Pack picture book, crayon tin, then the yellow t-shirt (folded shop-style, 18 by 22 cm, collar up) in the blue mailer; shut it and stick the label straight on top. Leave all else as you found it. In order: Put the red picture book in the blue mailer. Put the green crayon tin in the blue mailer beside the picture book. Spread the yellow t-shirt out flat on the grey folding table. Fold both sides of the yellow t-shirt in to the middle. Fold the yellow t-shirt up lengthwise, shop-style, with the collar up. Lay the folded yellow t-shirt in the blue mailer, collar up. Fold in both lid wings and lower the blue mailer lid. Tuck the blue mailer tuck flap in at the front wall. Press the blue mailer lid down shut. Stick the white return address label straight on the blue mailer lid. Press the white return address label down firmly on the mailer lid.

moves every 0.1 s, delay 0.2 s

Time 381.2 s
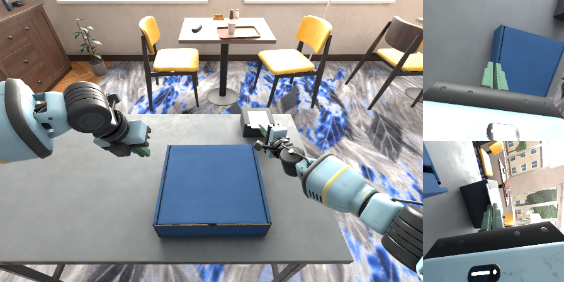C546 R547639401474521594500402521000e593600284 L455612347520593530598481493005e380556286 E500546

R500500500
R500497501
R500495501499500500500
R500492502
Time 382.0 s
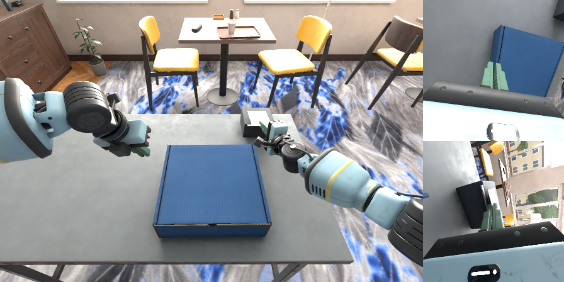C546 R547636401474522594500403523000e595597285 L455612346520593530598481493005e380555286 E500546

R500491502
R500491502
R500491502
R500495501
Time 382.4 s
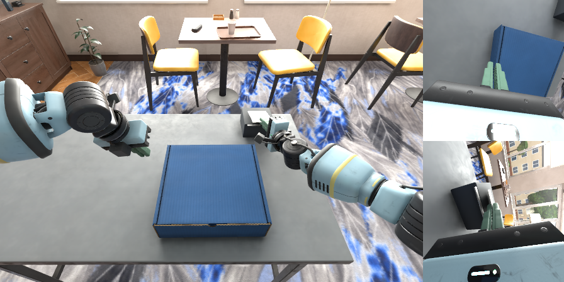C546 R547632402474522594500403523000e596594287 L455612347520593530598481493005e380555286 E500546

hold
hold
R500495501
R500490503
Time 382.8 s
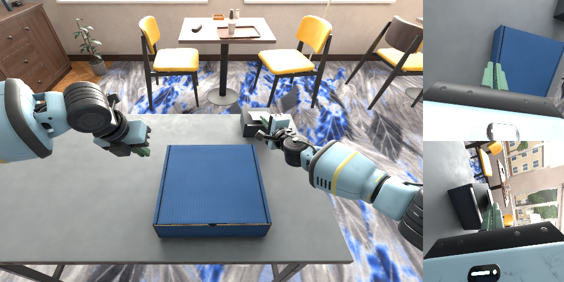C546 R547630402474522594500403523000e597592288 L455612347520593530598481493005e380555286 E500546

R500487504
R500487503
R500486502
R500484501
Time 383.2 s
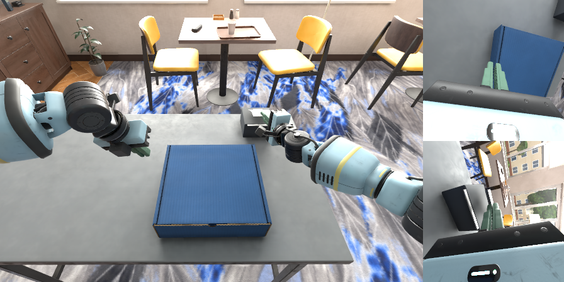C546 R547626404474522594500403522000e598589289 L455612347520593530598481493005e380555286 E500546

R500483498
R500483496
R500490497
hold
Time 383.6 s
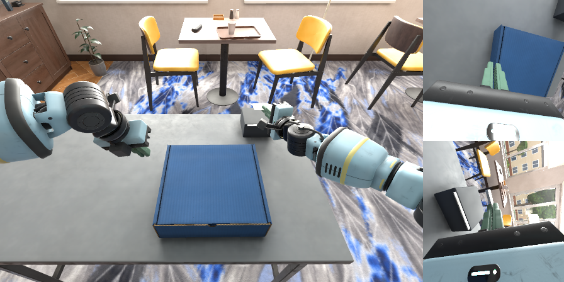C546 R547618403474522594500403522000e601584290 L455612347520593530598481493005e380555286 E500546

hold
hold
R496497493
R493495486
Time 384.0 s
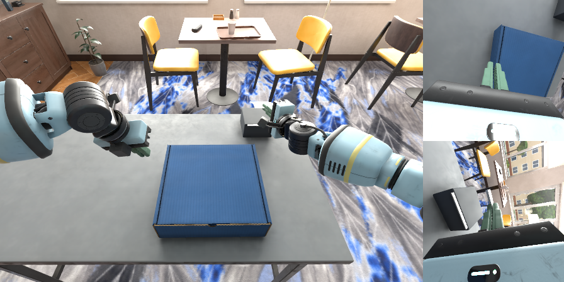C546 R547617403474522594500403522000e602583290 L455612346520593530598481493005e380555286 E500546

R490493479
R487494475e512493495
R483495471
R482496470
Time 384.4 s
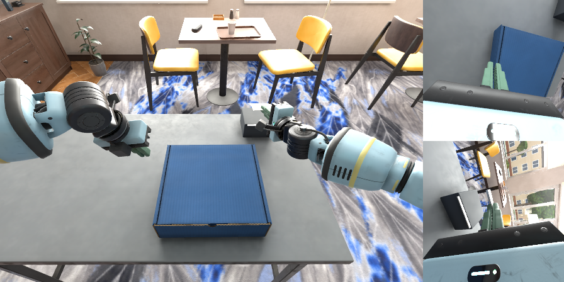C546 R544614396474522594500403522000e605582288 L455612347520593530598481493005e380555286 E500546

R480498468
R479498468
R479499469
R478499469
